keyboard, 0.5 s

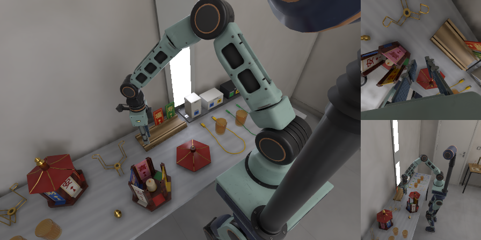R -198 677 568, 0 100 -1, -5 1 100, 30. Base. Camera 873, -5 71 70, 100 7 0

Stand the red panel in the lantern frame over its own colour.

> d8 f2 w118 q16
